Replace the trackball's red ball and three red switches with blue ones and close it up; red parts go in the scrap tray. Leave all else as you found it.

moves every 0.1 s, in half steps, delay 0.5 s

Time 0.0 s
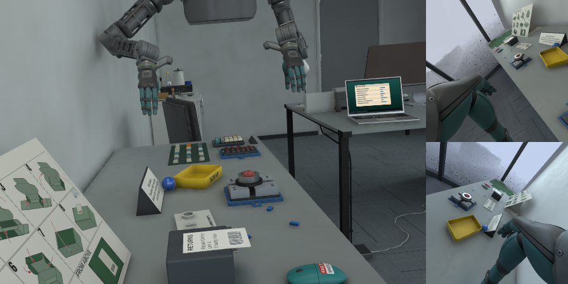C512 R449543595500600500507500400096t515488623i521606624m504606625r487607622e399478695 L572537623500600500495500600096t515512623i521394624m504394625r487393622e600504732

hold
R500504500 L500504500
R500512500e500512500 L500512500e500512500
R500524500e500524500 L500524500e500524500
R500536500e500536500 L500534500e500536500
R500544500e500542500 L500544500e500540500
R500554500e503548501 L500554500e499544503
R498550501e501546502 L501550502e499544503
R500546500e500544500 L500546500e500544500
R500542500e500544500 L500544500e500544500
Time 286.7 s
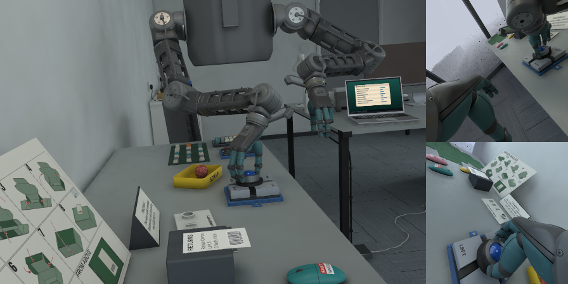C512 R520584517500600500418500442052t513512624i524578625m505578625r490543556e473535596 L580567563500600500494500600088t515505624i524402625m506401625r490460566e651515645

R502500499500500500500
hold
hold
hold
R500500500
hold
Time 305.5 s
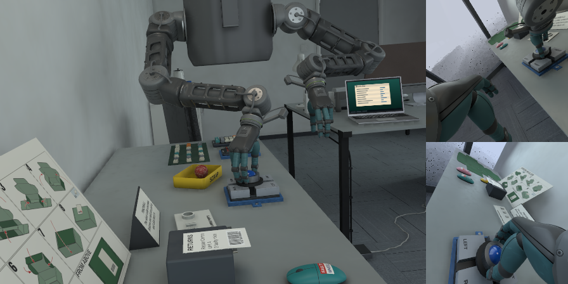C512 R520585516499600499442499419051t511506624i523571625m505573625r490543556e455522581 L580567563500600500494500600088t515505624i524402625m506401625r490460566e651515645

hold
hold
hold
R503500501500500500500
hold
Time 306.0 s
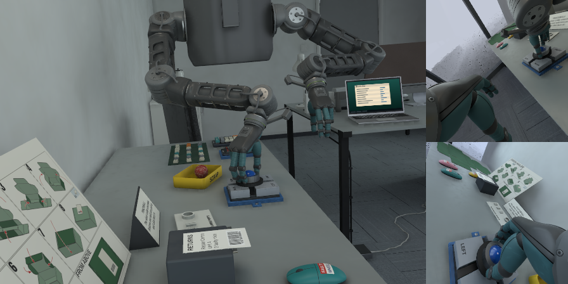C512 R520585516499600499434499425051t513506625i523571625m505573625r490543556e460521581 L581567563500600500494500600088t515505624i524402625m506401625r490460566e651515645

hold
hold
R502500499500500500500
hold
Rt509528497i498487497m500485495
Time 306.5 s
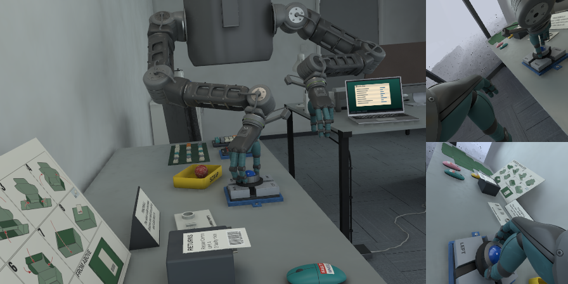C512 R519585516499600499435499424051t515505625i524570625m506572625r490543556e459521581 L581567563500600500494500600088t515505624i524402625m506401625r490460566e651515645

hold
Rt507523498i498489497m500488496
Rt503509500i499496499m500495499
Rt500499500i500501500m500501500
Rt500497500i500503500m500503500
Rt501496500i500505500m500505500
R501500502t501490500i500521500m500521500r500498504
Rt500493500i500519500m500520499r500497506
Rt500499500i500513500m500513500r500497507
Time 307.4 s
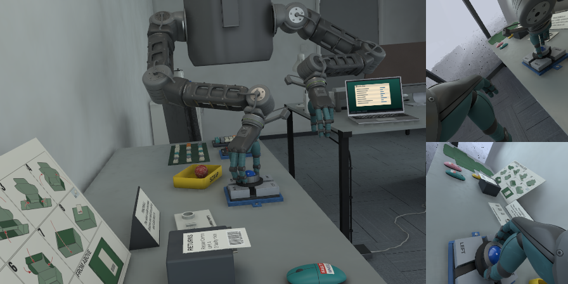C512 R519585516499600499435499424052t515504625i523570625m506571625r490543556e458521581 L581567563500600500494500600088t515505624i524402625m506401625r490460566e651515645

Rt500507500r500499506
Rt500508500m500499500
Rm500499500
Rr500500501
R500498500
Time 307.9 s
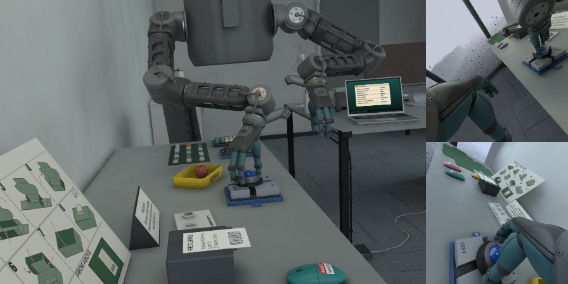C512 R520585516499600499435499424080t515494625i524588626m506589626r490541559e458521581 L581567563500600500494500600088t515505624i524402625m506401625r490460566e651515645

R504486502500504500500
R507468503
R494446499498506497500
R476432492497508495500
R439446481492518491500
R411472471487526487500e424496505
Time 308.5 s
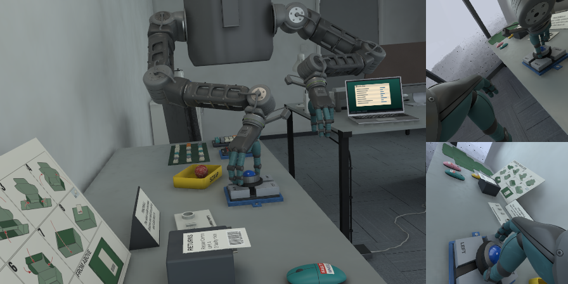C512 R520585516499600499435499424074t515503625i524591626m506592625r490540566e458521581 L581567563500600500494500600088t515505624i524402625m506401625r490460566e651515645

R390494468483532485500e415502514
R388500467481532486500e421504522
R391502467481534486500e429506526
R394502468479534487500e436504526
R391502467478532488500e439502527
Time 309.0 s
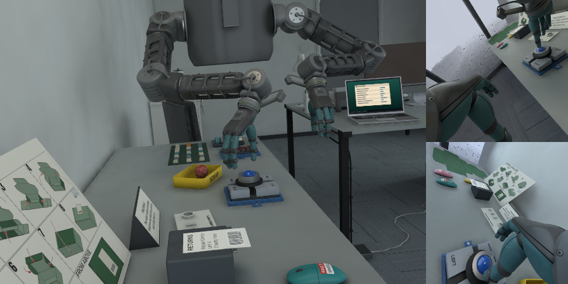C512 R515572514503600496429499430074t515503625i524591626m506592626r490540566e452519580 L581567563500600500494500600088t515505624i524402625m506401625r490460566e651515645

R391500467478532488500e445500525
R392502469477532491500e452500525
R394504468478532493500e460498522
R399502469479532495500e469498518
R409502472479530495500e476498514
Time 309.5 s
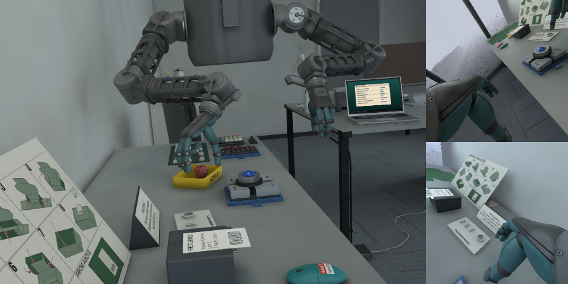C512 R487571506511597477411499454074t515503625i524591626m506592626r490540566e433520585 L581567563500600500494500600088t515505624i524402625m506401625r490460566e651515645

R434510481484520498500
R462514490490512499500
R485512496
R496506498
hold
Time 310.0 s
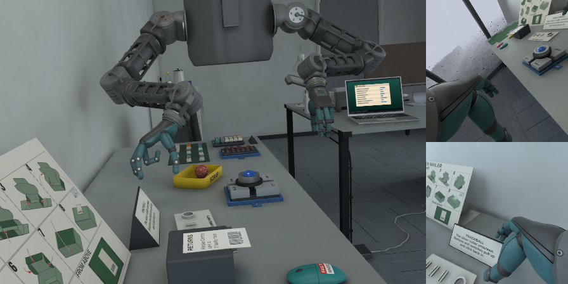C512 R459571497509589456402500481074t515503625i524591626m506592626r490540566e421520592 L581567563500600500494500600088t515505624i524402625m506401625r490460566e651515645

R500502500
hold
hold
hold
R502506499t500503500i500496500m500495500
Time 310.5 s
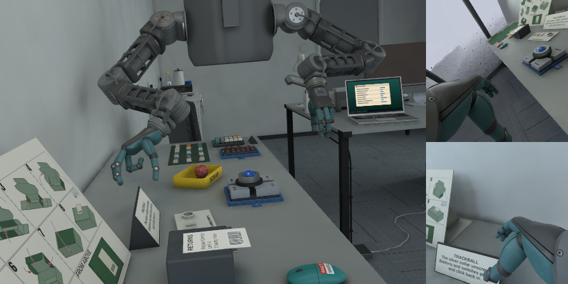C512 R449574494505585448400500492074t515503625i524591626m506592626r490540566e419520593 L581567563500600500494500600088t515505624i524402625m506401625r490460566e651515645

R502514496
R502518496i500496500m500495500
R502518496t500503500i500496500m500495500
R501520497t500503500i500496500m500495500
R503522498t500503500i500496500m500495500
R503522498t500503500i500496500m500495500
R504522495500498500500t500503500i500496500m500495500
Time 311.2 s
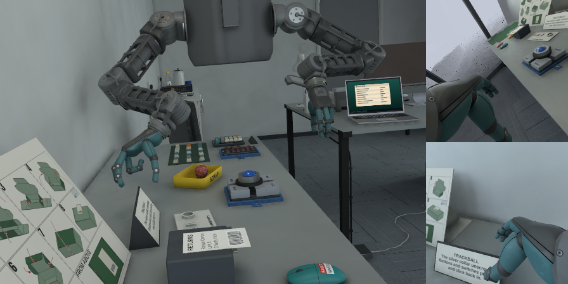C512 R449575493504585448400500492069t515504625i524588626m506588626r490540566e420521593 L581567563500600500494500600088t515505624i524402625m506401625r490460566e651515645

R501522494t500503500i500495500m500495500
R502520496t500504500i500495500m500495500
R503516498i500495500m500494500
R502512499t500504500i500494500m500494500
R499508498t500504500i500494500m500494500
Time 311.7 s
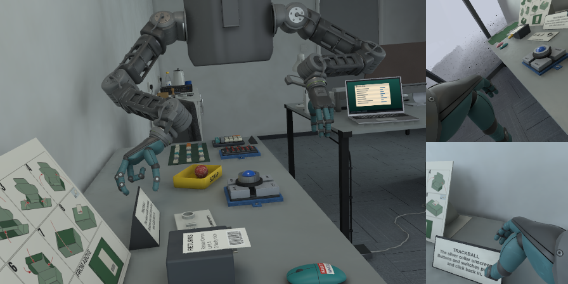C512 R450581493505585448400500492059t515508625i523583626m506581626r490540566e422523593 L581567563500600500494500600088t515505624i524402625m506401625r490460566e651515645

R501508497t500505500i500494500m500494500
Rt500505500i500494500m500494500
Rt500505500i500494500m500494500
Rt500506500i500494500m500500499
Rt500506500i500494500
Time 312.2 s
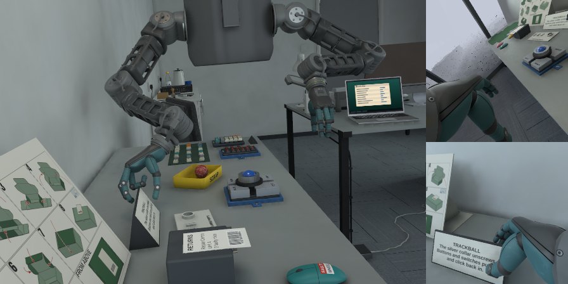C512 R450585492505585448400500491046t515513625i523575626m506573626r490540566e425524593 L581567563500600500494500600088t515505624i524402625m506401625r490460566e651515645

Rt500506500i500494500m500502500
R500500500t499506500i500494500
Rt499506499i500499499
Rt500505499i500497499m500499500
Rt501509498i499495498m500497499r500500498
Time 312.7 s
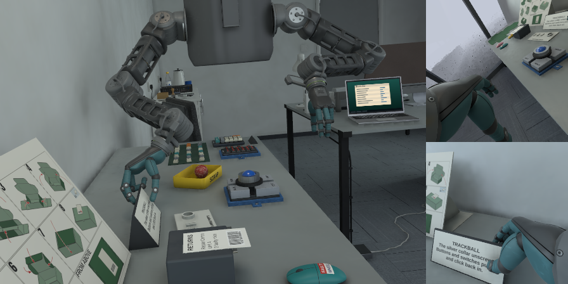C512 R450586491505585448400500491031t515520625i523566626m506565626r490540566e425524593 L581567563500600500494500600088t515505624i524402625m506401625r490460566e651515645

R499500503t501511497i499491498m500495498r500500497
R499500510
R500500522t501512497i498490497m500495498r500500497
R497500536i498490497r500500497e474500515
R495502547500502500500m500496499e467500522
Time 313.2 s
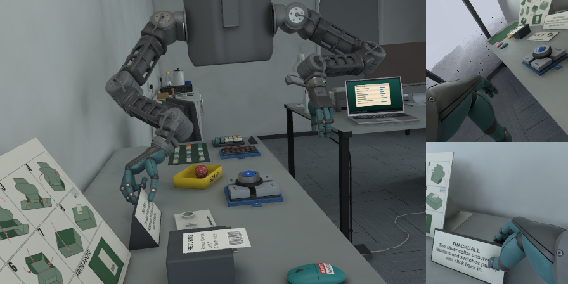C512 R450586491505585448400500491024t515526625i524563626m506567626r490540566e425524593 L581567563500600500494500600088t515505624i524402625m506401625r490460566e651515645

R497502557r500501497e464502529
R499502566e465504533
R498502569500502500500e463502535
R496502570m500497499r500501498
R496502570
